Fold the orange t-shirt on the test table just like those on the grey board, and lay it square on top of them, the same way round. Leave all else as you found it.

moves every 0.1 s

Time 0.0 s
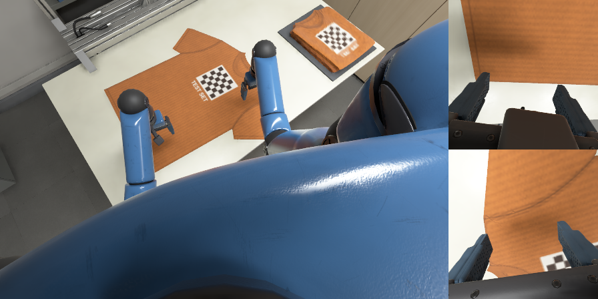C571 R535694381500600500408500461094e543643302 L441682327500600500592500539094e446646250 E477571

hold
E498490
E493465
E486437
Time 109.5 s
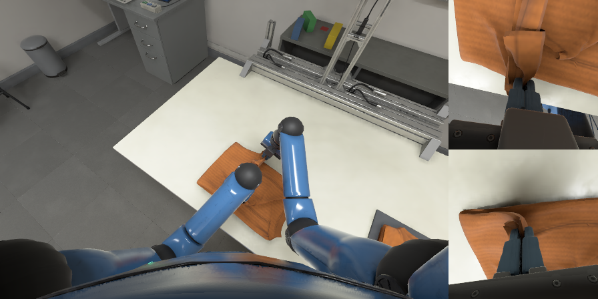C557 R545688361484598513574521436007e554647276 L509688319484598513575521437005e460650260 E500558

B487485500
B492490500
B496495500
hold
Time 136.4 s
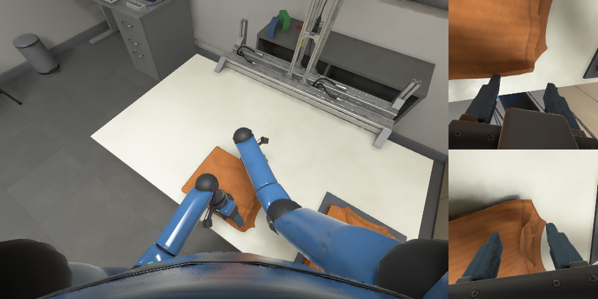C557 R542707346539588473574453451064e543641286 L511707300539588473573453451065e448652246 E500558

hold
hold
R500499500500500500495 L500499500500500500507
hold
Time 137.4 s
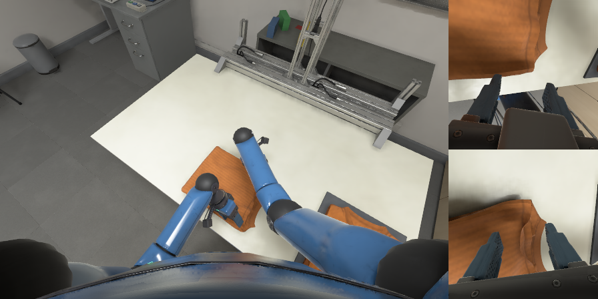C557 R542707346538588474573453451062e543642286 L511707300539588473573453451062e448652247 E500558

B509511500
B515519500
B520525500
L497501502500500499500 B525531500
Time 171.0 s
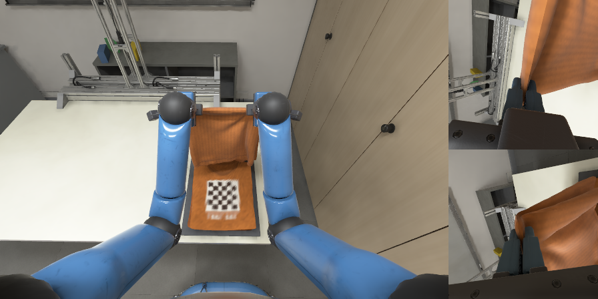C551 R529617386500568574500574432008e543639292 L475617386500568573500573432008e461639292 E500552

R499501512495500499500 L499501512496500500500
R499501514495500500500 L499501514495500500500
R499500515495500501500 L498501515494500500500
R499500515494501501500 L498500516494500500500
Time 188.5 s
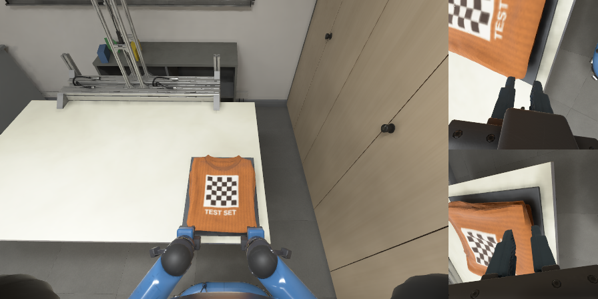C551 R526695307501585552500552415025e580646218 L472696308501586551499551414025e425645213 E500552

R500494500 L500494501
R500498500
hold
hold
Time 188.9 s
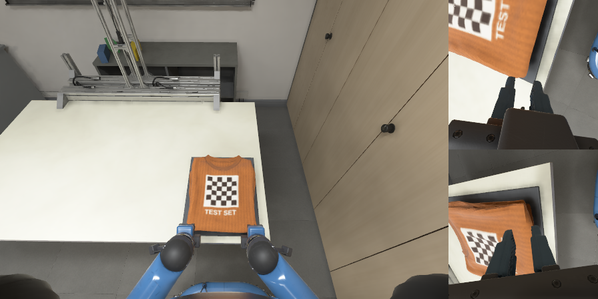C551 R526694307501587550500550413025e579647218 L472694308500587549499549413025e426645213 E500552

R503500508498501501515 L497499507498500500515
R507501515495501501500 L494498515497500500500
R509501519495501500500 L492499519496500500500
R509500521496500500500 L491500520495500500500
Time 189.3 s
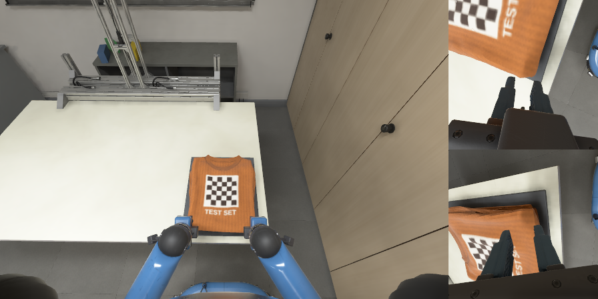C551 R530694314501589545499545411039e572649219 L469694315501590545499545410032e433648216 E500552

R509500522495500500500 L491500521495500501500
R509500523495500500500 L491500523495500501500
R510500524495500500500 L491500524495500500500
R510500525494500500500 L491500525495500500500
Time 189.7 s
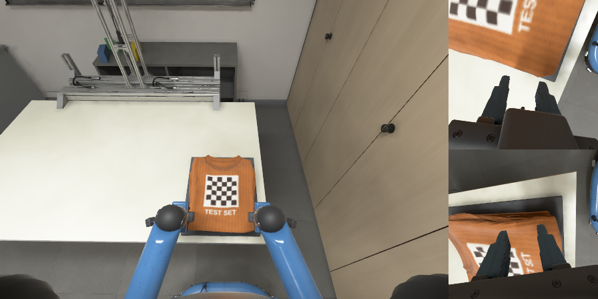C551 R534694325500593537499537407040e562652227 L465694325501593537499537407040e442651226 E500552

R510500527494500500500 L491500527494499500500
R510500528494500500500 L490500528494499500500
R509500529494500500500 L491500529494500500500
R509500529494500499500 L492500529493500500500
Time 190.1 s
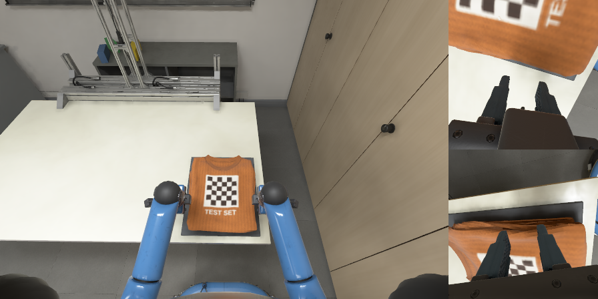C552 R538694337500596528499528404040e556654242 L461694338501596528499528404040e447654242 E500552

R509500529493500499500 L492500529493500501500
R508500530493500500500 L492500530494500501500
R508501532493500500500 L492501531493500500500
R508502532493500500500 L493502532493500500500
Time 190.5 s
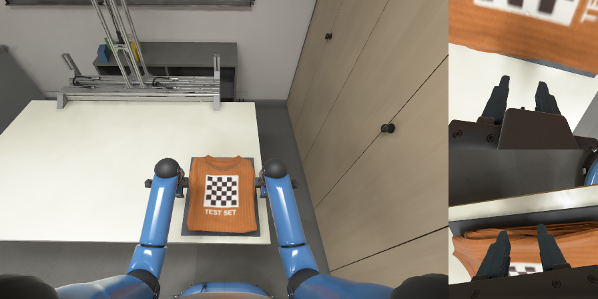C551 R542695351500599517499517401040e553652261 L457695352500598517499517402040e449652261 E500552

R507503533493500500500 L493503534493500500500
R507505534492500500500 L493505535492500500500
R506507533493500500500 L494506533492500500500
R506508530494500500500 L495507530493500501500
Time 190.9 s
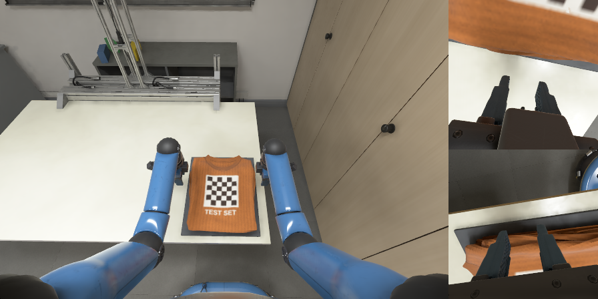C552 R545698366500600505499505400040e552646281 L455698366500600505499505400040e450646281 E500552

R504509525495500500500 L496509525495500501500
R503509520496500500500 L497510520497500500500
R502510514 L498511514
R501512510 L499512509500500500500
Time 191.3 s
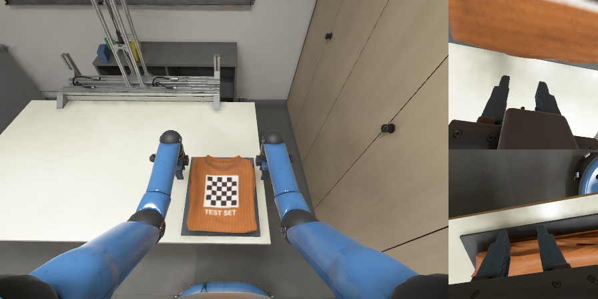C552 R546703374500600500499500400040e552639294 L453703375500600500499500400040e450639294 E500552

R500517506500500500500 L500517506
R500521505 L500522505
R500524503 L500524503
R500522502 L500522502
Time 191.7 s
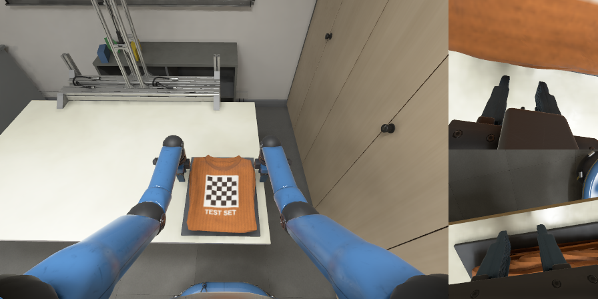C552 R546713376500600500499500400040e552636298 L453713377500600500499500400040e450636298 E500552

R500514501 L500513501
hold
hold
hold
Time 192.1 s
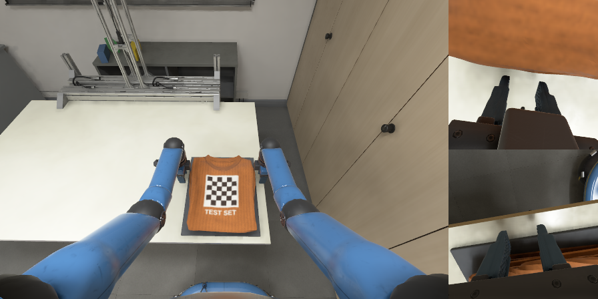C552 R546715376500600500499500400040e552635300 L453715377500600500499500400040e450635300 E500552

hold
hold
hold
L500500501
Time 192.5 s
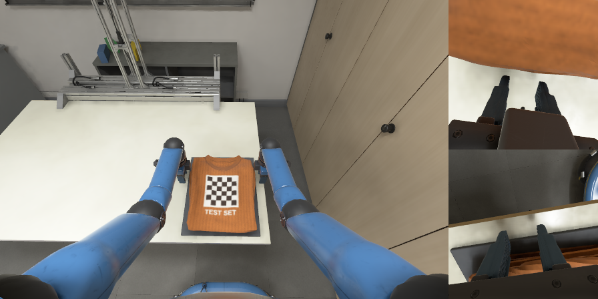C552 R546715376500600500499500400040e552635299 L453715377500600500499500400040e450635299 E500552

hold
hold
hold
R499499499 L501500500
R497499500500501499500 L503500500500499500500
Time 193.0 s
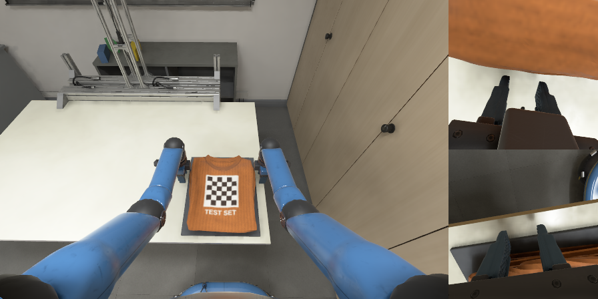C552 R546715376500600500499500400040e552635299 L454715377500600500499500400040e450635300 E500552

R495500500 L505499500
R494499500 L506499499
R494499500 L506500499
R494499500 L506500499
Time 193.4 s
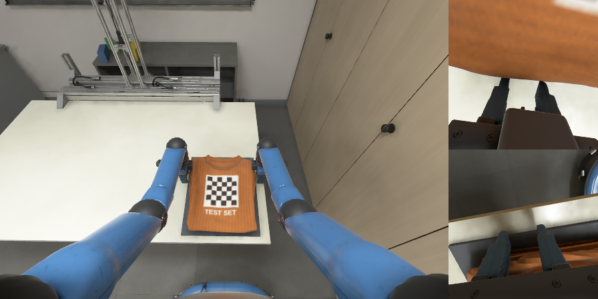C552 R543715376500600500498500400040e550635300 L456715377500600500500500400040e451635300 E500552

R494500499 L505499500
R495500499 L505499500499500499500
R495499500 L506499500
R494499500 L506499500500500500500
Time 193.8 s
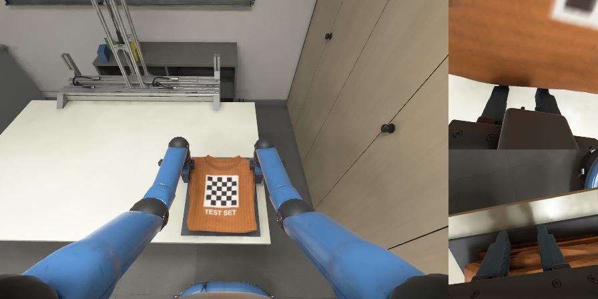C552 R541715376500600500498500400040e549634300 L459715377500600500500500400040e452634301 E500552

R494499500 L505500499
R495500500 L505500499
R494499500 L506499500
R494499499 L506499500
